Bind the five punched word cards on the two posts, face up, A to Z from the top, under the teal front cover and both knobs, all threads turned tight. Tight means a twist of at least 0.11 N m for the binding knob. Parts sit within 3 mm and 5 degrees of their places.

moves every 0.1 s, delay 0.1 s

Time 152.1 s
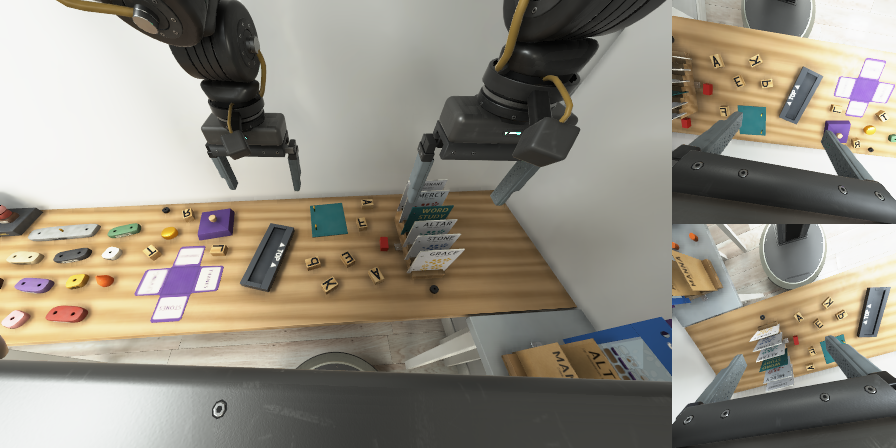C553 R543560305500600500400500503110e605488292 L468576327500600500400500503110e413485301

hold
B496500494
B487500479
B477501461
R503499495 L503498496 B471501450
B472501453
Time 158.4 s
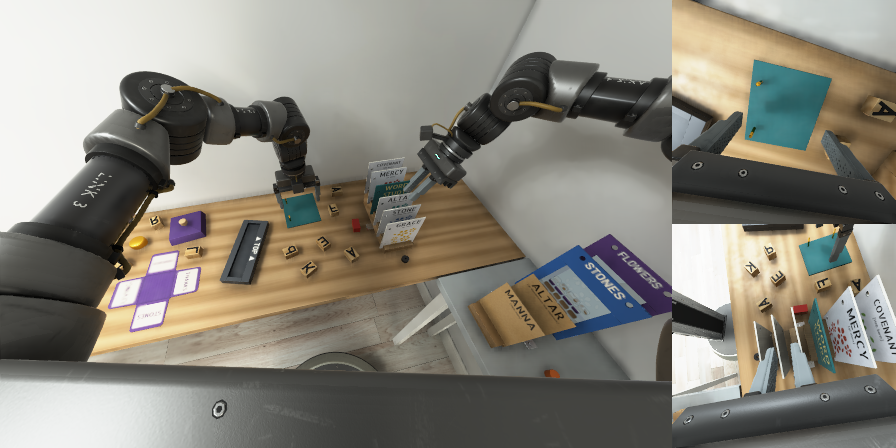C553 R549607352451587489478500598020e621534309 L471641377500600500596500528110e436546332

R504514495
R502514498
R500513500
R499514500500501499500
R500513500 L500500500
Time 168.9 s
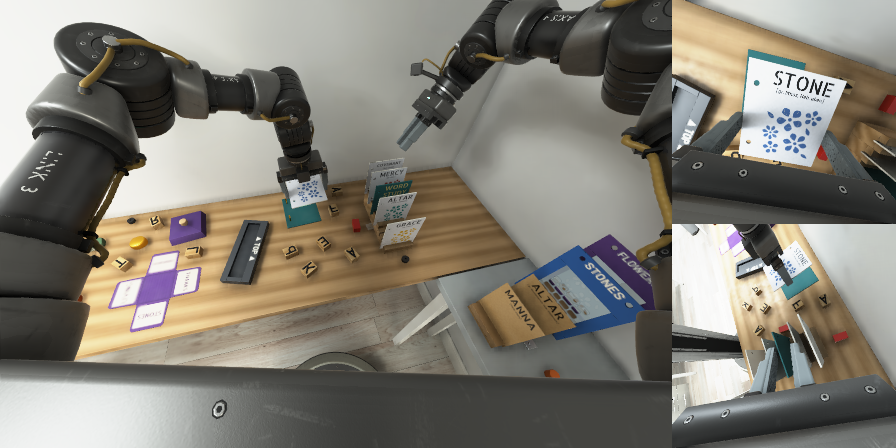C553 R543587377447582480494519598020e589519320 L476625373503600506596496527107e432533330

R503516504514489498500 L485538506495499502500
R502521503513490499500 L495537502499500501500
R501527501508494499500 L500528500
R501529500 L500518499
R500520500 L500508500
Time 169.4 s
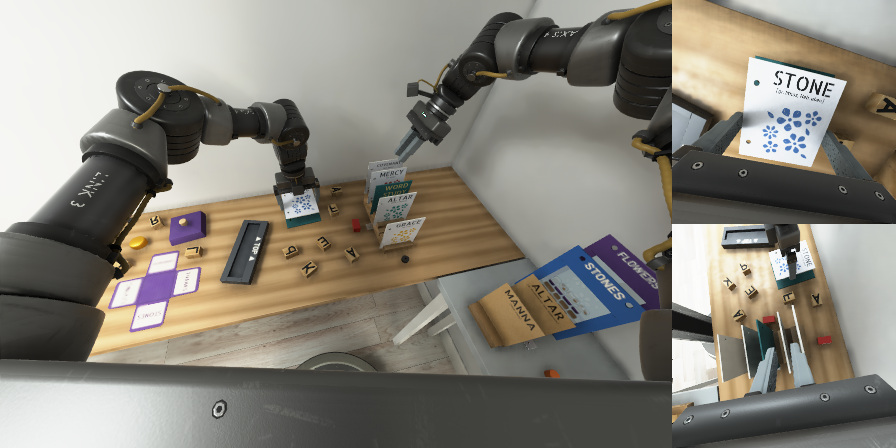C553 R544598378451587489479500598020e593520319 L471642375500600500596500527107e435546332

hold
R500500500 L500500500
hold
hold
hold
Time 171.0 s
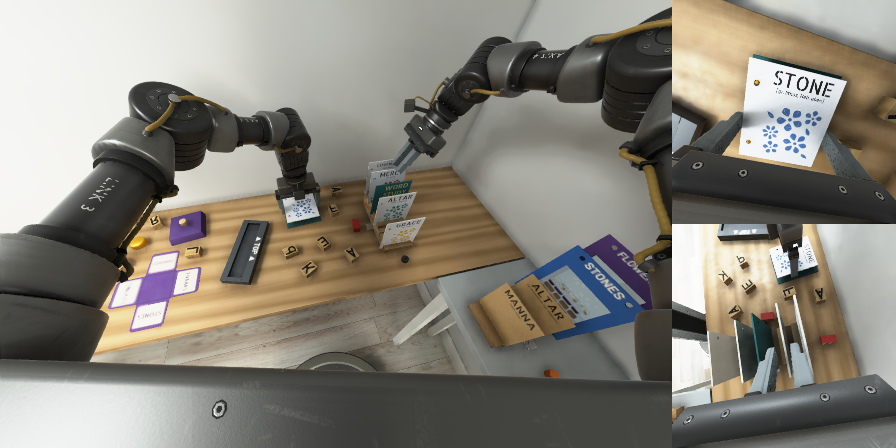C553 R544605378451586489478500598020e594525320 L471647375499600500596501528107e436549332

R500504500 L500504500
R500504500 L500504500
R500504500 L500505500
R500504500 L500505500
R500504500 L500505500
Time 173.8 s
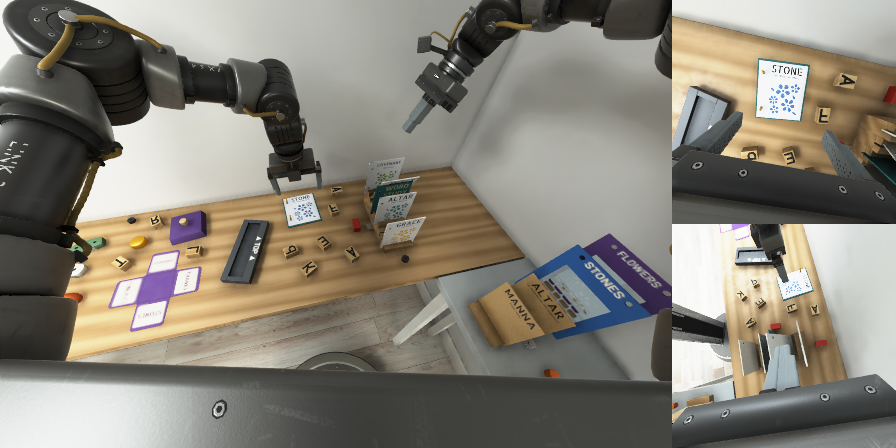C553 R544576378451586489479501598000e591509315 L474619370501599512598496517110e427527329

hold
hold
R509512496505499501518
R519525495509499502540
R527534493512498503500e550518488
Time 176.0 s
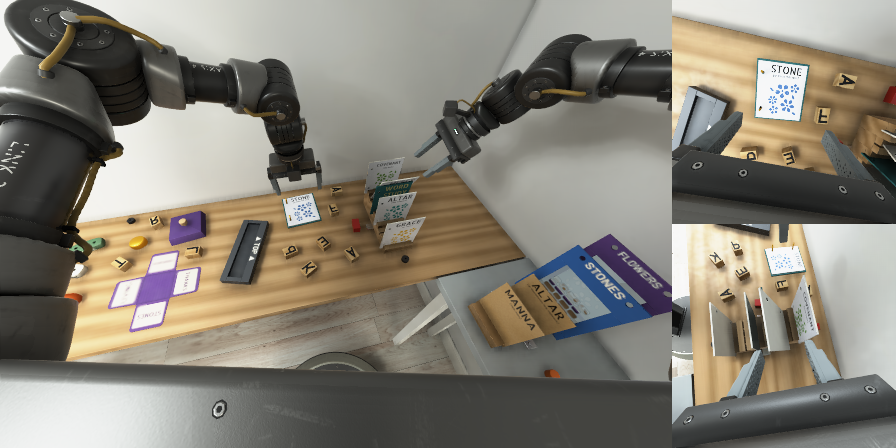C553 R559599373447584510478475594057e619522306 L474619370501599512598497517110e426527328

R498505500500501500500
R497505500
R497504501
R497504501
R496504501
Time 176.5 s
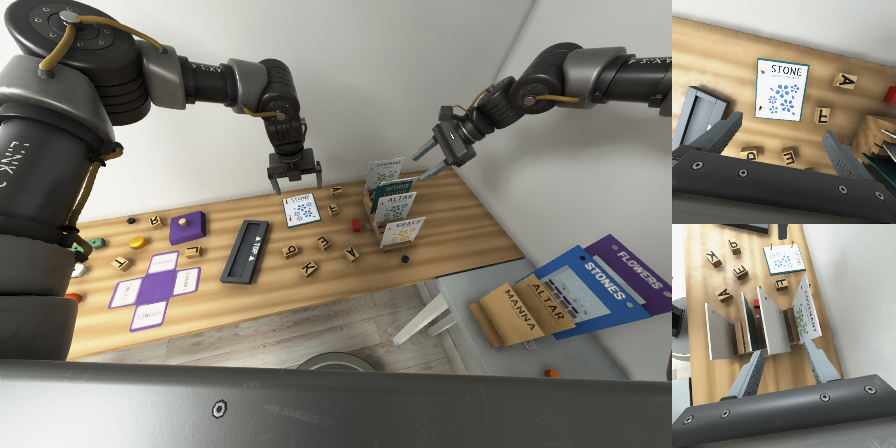C553 R557602373447584510479475594057e619523307 L474619370501599512598497517110e426527328

R496505500
R497505500
R497505500
R497504501
R497504501
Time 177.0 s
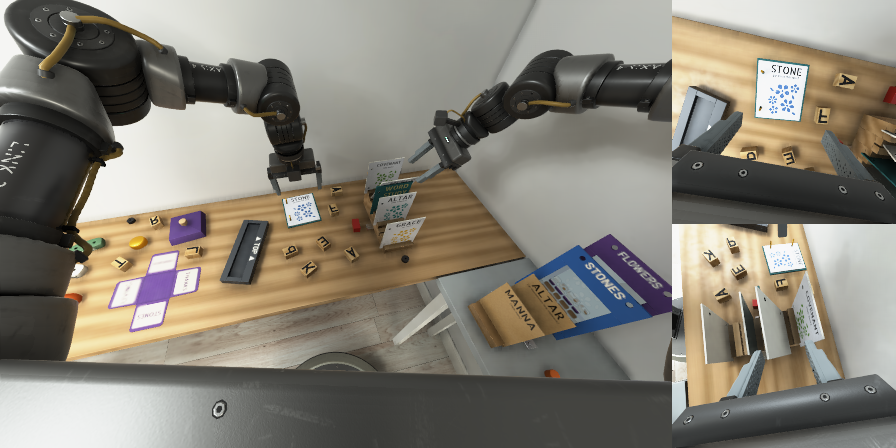C553 R556604373447584510479475594057e618525308 L474619370501599512598497517110e426527328

R497504500
R497504500
hold
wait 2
R500500500500500500460
R500500500500500500460
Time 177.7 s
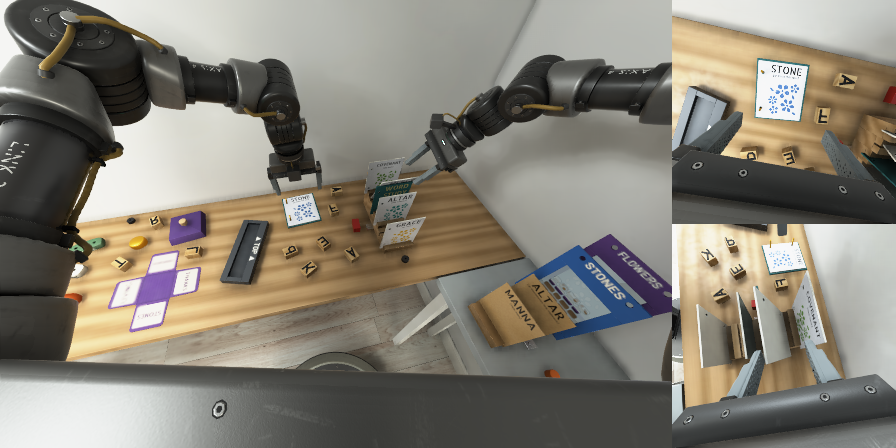C553 R554606373447584510479475594057e617526309 L474619370501599512598496517110e426527328

R500500499500500500460
R500500499500500500460
hold
hold
hold
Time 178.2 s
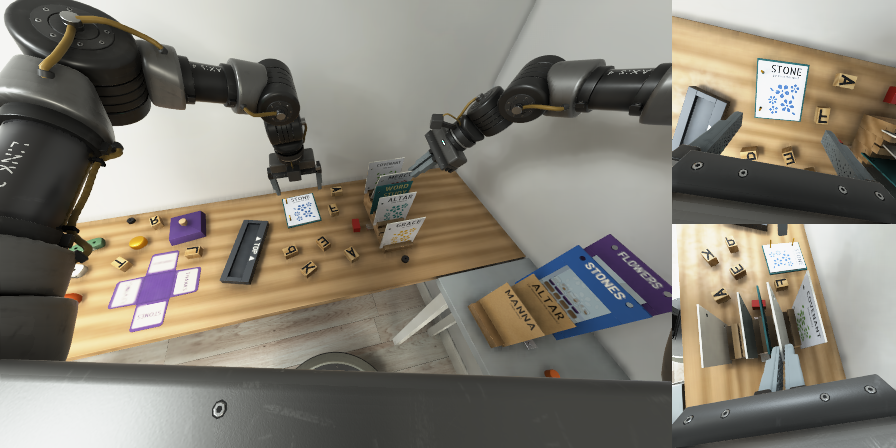C553 R554606373447584510479475594003e617526309 L474619370501599512598496517110e426527328

hold
R500493500 L501497498501501500500
R500480500 L503493495504503500500
R500464500 L506488492506505499500
R500451499 L507484490508507499500
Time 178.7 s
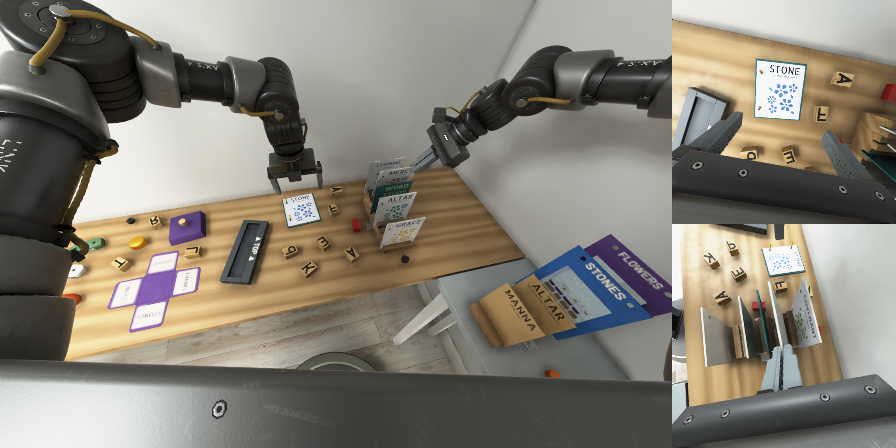C553 R554601373447584510479475595002e617524308 L474618369502599515599496515110e426526328

R499445499 L508482488509508499500
R499444499 L509482488509509499500
R494452498496502500500 L510482488509509499500
R486468495490506501500 L510482489509508499500
R479485493485508502500 L509482489509508499500
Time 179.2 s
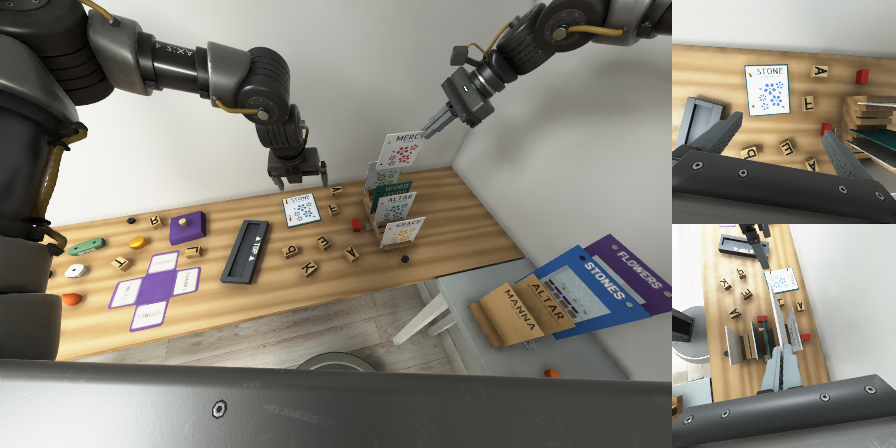C553 R553575373447584509481478596002e615510304 L479608363507595530600493499110e421519325

R477497492483509502500 L509482489509508499500
R476505492483510502500 L509482488509509499500
R477507491483510502500 L509482488509509499500
R476506491483510503500 L510481488509508499500
R476505491483510503500 L510481488509508499500e502484492
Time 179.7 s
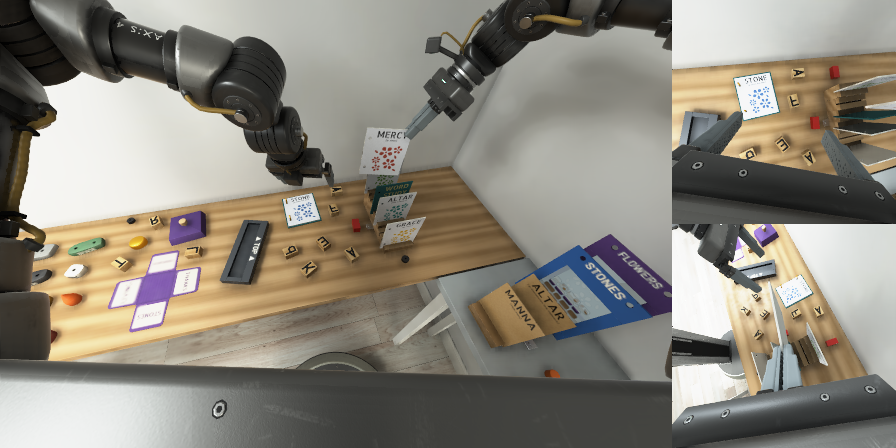C553 R541574368444582493499508600002e606511309 L484599357514589544598493482110e419512322

R476505491484510502500 L509482488509509500500
R477505491484510502500 L509481488509509500500
R476505491483509503500 L510481487509508499500
R476505492483509503500 L510481487509508499500
R476506492483510502500 L510481488509508499500
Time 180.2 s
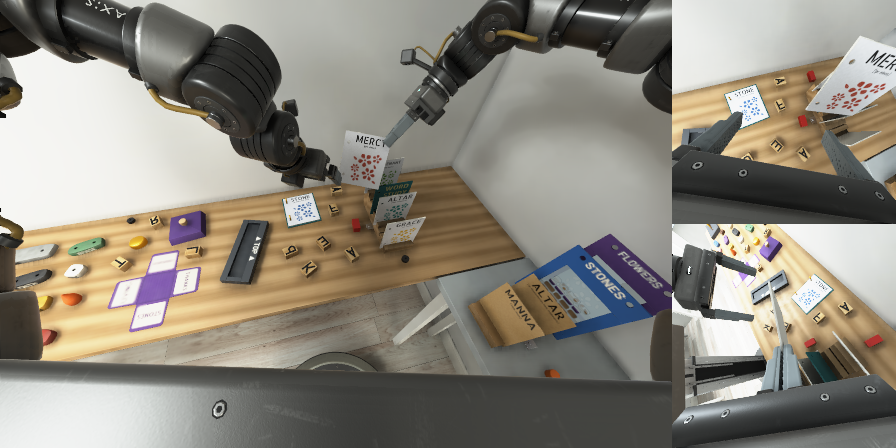C553 R529577364438575479515538591002e601518315 L489589351523580555594496467110e420505318

R476505492483510502500 L510483489509508499500
R476504492483510502500 L510490494507507499500
R477504492484510502500 L511501502505505500500
R478505493485509502500 L510510509503503500500
R480504494486508503500 L508513512
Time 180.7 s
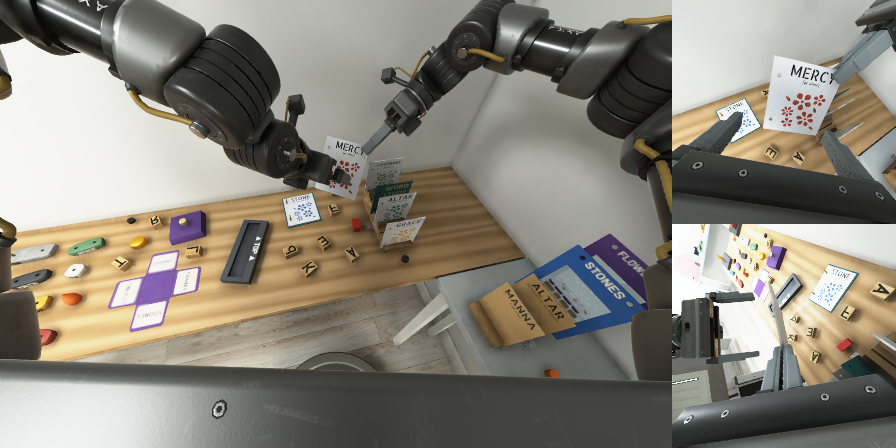C553 R516579360431566469528563572002e597528321 L495584348531572562590500456110e422502317

R486502496490506502500 L505512511
R493501498 L503509508
L502505503
R500499499500500500500 L501501501
hold
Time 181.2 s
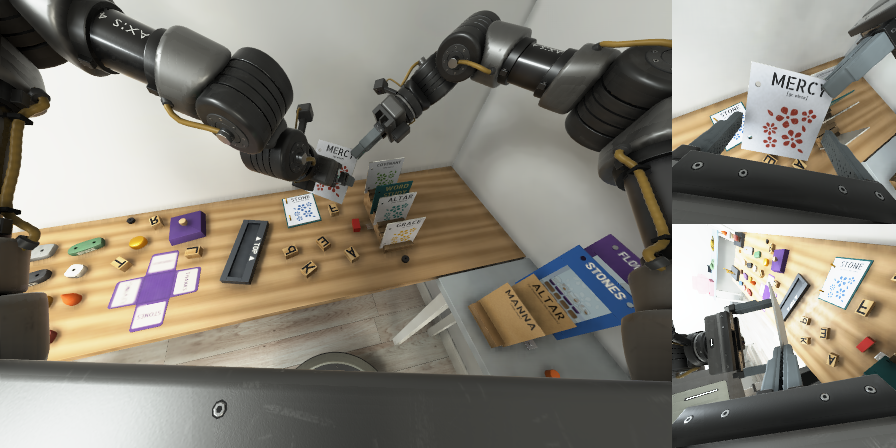C553 R511581358427560467531572562002e596534322 L497589352531572562589500455110e423508320

hold
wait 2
L500501500
L499503500
L499504501
L500505502
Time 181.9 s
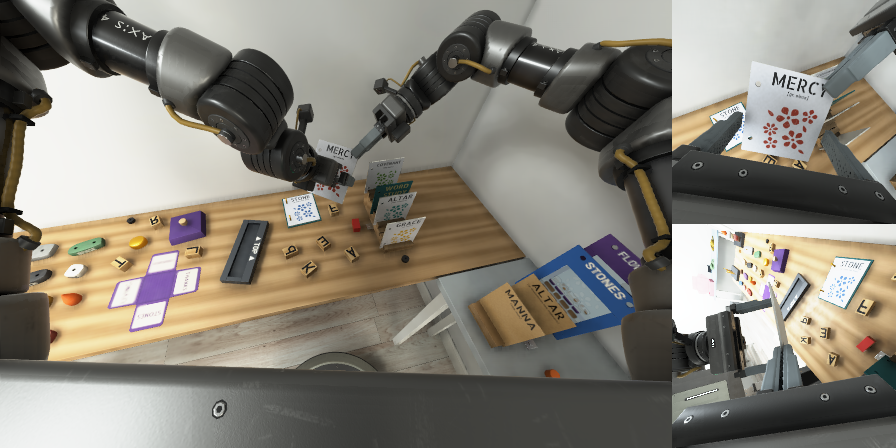C553 R511580358428560467531572562002e595534322 L497589353531572562589500455110e423508321

L501504503
L502504503
hold
L501501501
hold
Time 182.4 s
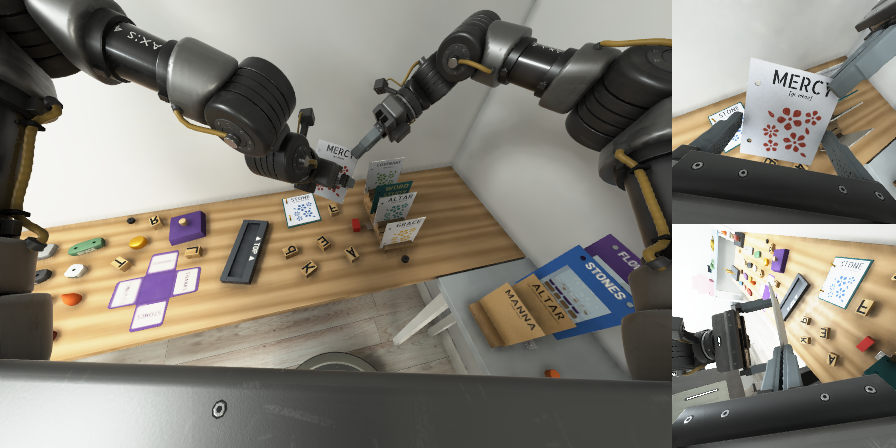C553 R511580358428560467531572562002e595534322 L497592354531572562589500455110e423510322

hold
hold
L500500500500500500492
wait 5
R500500500500500500518
hold
hold
hold
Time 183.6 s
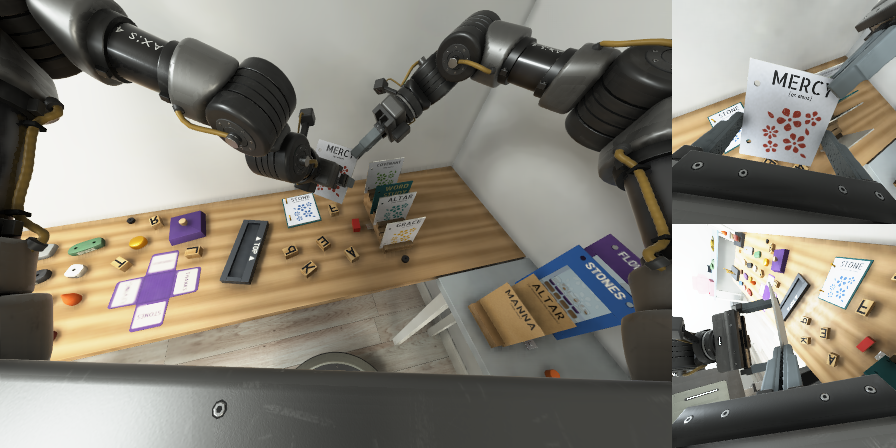C553 R511581358427560467531572562002e595534322 L497592354531572562589500455107e423511322

hold
hold
hold
hold
R507494503 L497505497499499500500
R518485508 L492514492497498500500e500503502
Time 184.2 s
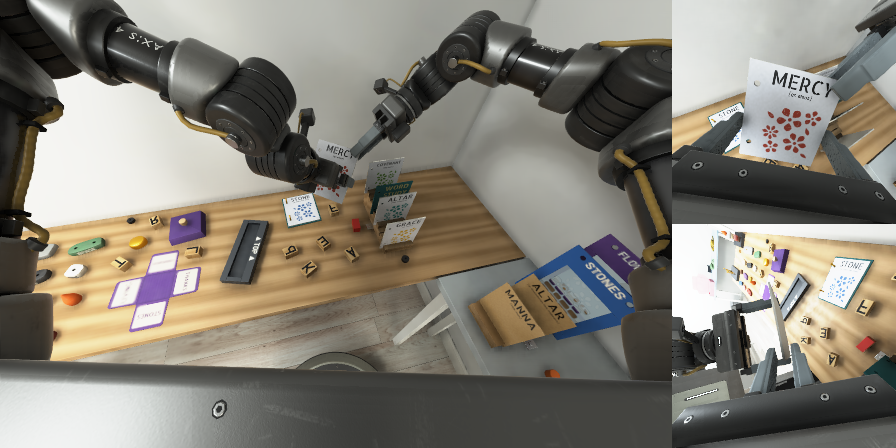C553 R511581358427560467531572562020e595534322 L497592354531572562589500455107e423511322

R527484507504497500500 L487521495494495500500e498507503
R530493499509492499500 L485521505490491501500
R529503491513489498500 L484520513487489501500
R525509488515488498500 L485519516486488501500
R522512487515488498500 L485519516487487501500
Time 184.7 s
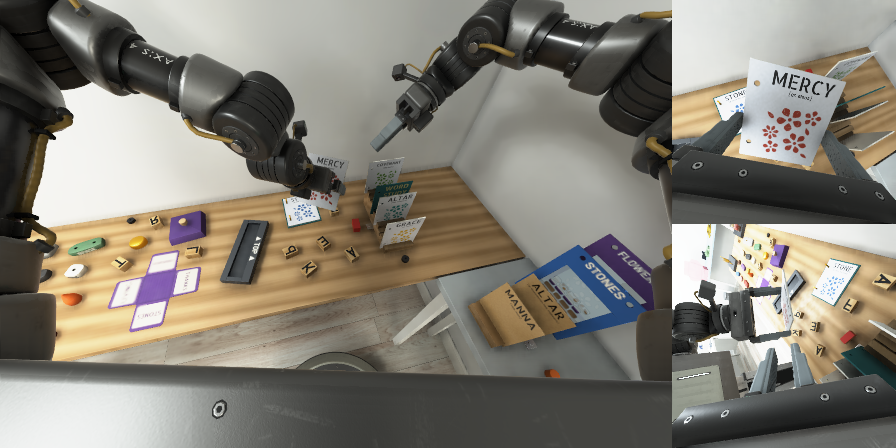C553 R524576359431565467526564572020e600525319 L491601355524580555594496466107e422514323

R521513486515488498500 L485518516487487502500
R522513486515488498500 L484519515486487502500
R521512486516487498500 L484519515486488502500
R521512487516487497500 L485518515487488501500
R521512487515488497500 L485518515487488501500
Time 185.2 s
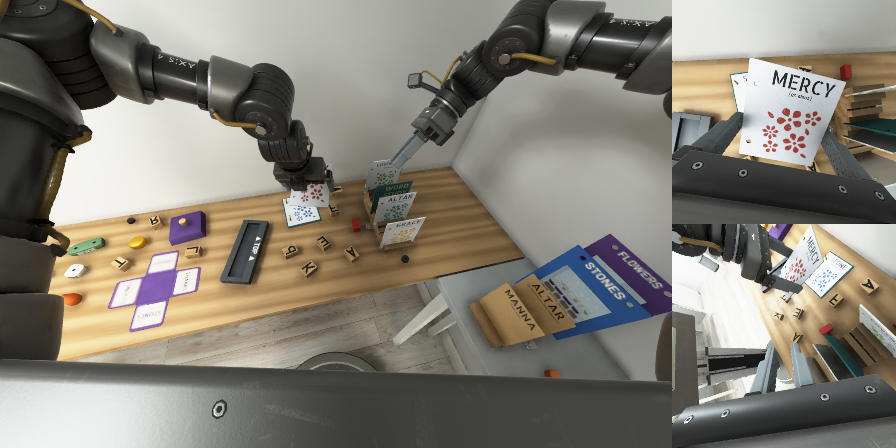C553 R535583352440575473510540591020e610521312 L483611363511592537599493490107e421521326

R521512487515488498500 L485518515487487501500
R521512487515488498500 L486518515487487502500
R522513487515488498500 L486518515487487502500
R522516487515488498500 L486517515487488502500
R517526489513490498500 L487522513488489501500
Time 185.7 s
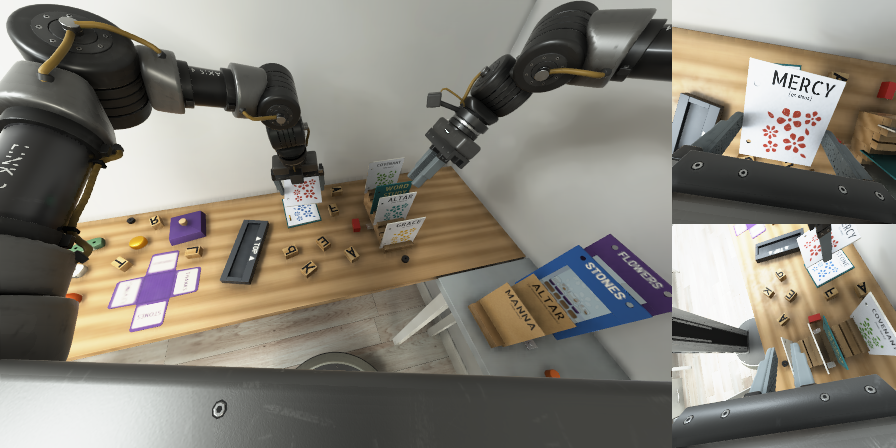C553 R546590345448584483490513599020e620518304 L475621371502599515599496514107e426529329

R512541493509493499500e512515497 L489531511490491501500
R506548497504496499500 L492537508493494501500
R502545499 L496538504497497500500
R500532499 L499533501
R500514499 L499522500
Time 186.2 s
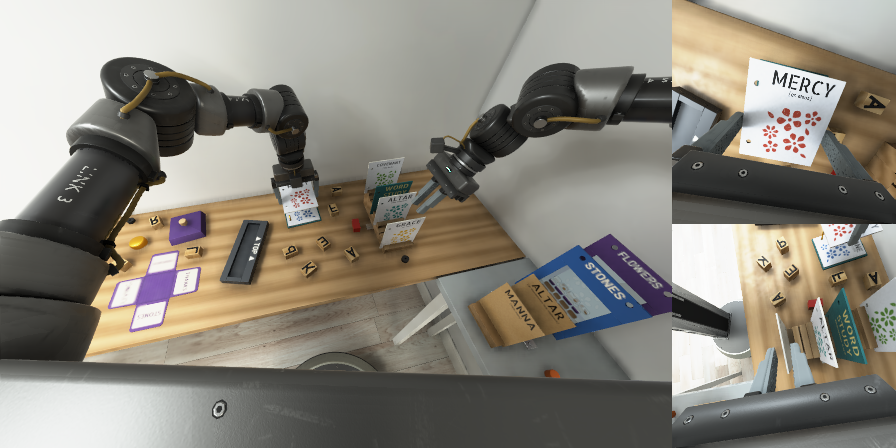C553 R552609342452587489478500598020e625526303 L470637376500600499596500528107e435543332

R500502499 L500511499
hold
R500500500
hold
L500500500
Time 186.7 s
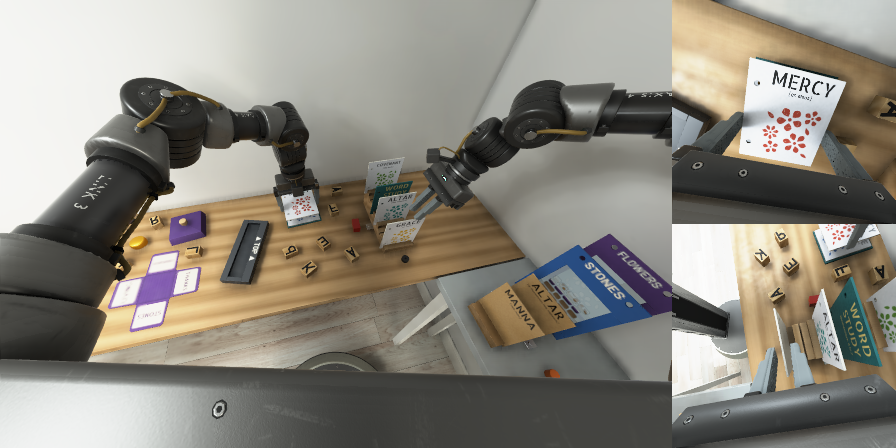C553 R552613342452587489479500598020e625529304 L470643376500600500596500528107e435548332

hold
R500501499
R501503498500500501500 L500501499
R501504498 L500503500500499501500
R501504498 L500505500
R501504499 L501504500500500500500
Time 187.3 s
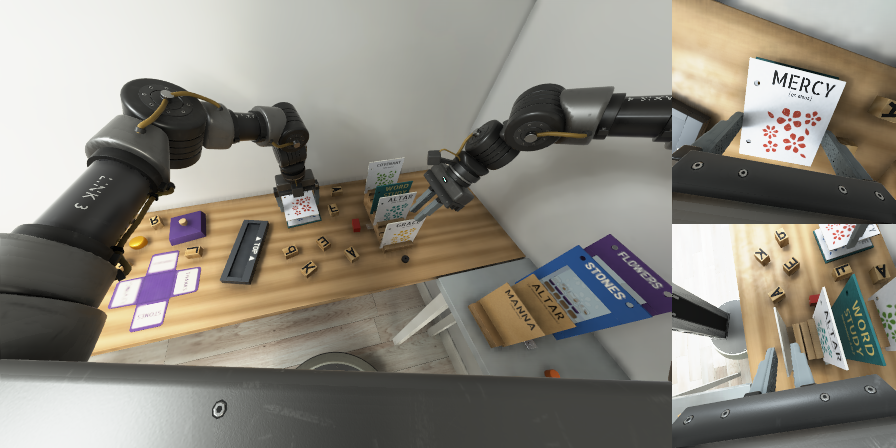C553 R552614341451586489479500598020e626530304 L470644376500600500596500529107e435548332

R501505499 L500504500
R500505499 L499503500
R500504499 L499503498
R500504500501500500500 L500503499
R500504500 L500503500
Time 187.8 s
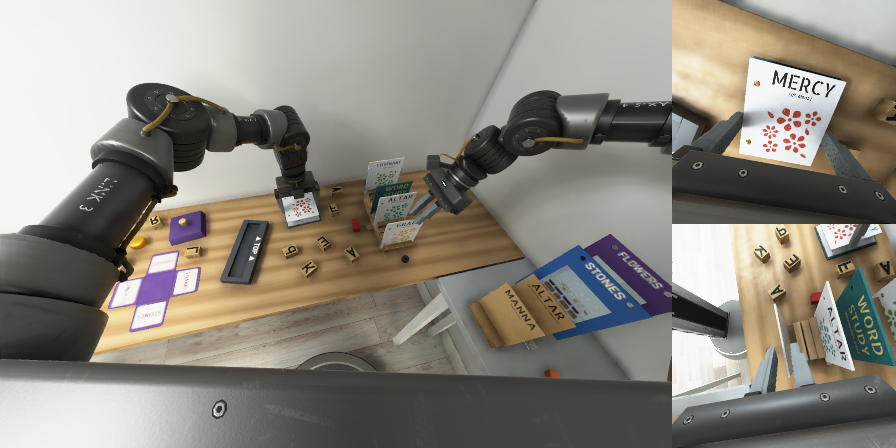C553 R552617341451586489479500598020e626531304 L470646376500600500596500529107e436549332

R500505500 L500503501
R500505500 L500504500
R500505500 L500504500
R500504499 L500505500
R500504499 L500505500
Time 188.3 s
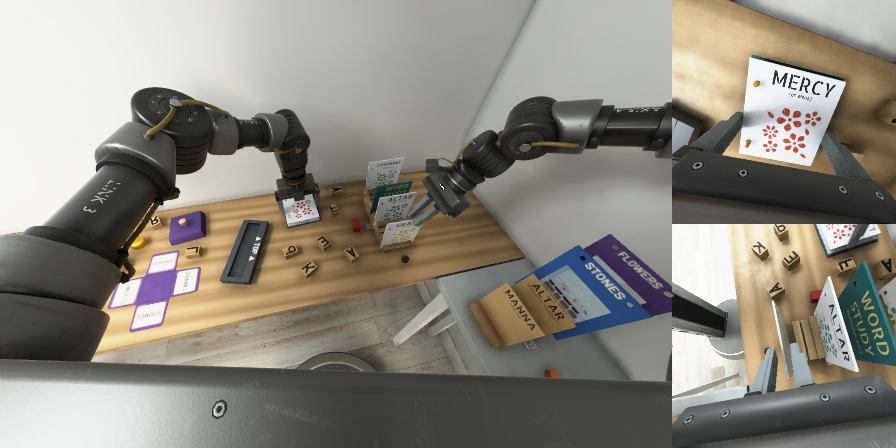C553 R552619341451586490479499598020e626532305 L470648376500600500596500529107e436551332

R500504500 L500504500
R500503500 L500502500
hold
hold
hold
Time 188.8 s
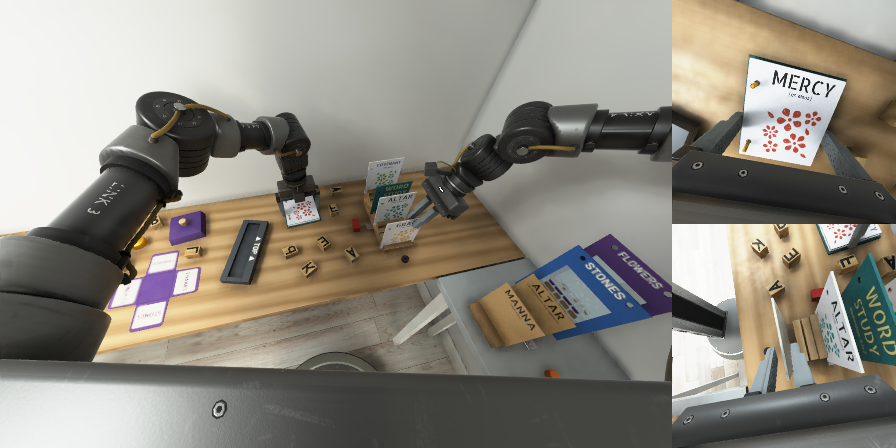C553 R552621341451586490479499598020e626534305 L471650376500600500596500529107e437552332

R500499500500500500480 L500500499500500500510
hold
hold
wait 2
R500500499
R500493499 L499491500
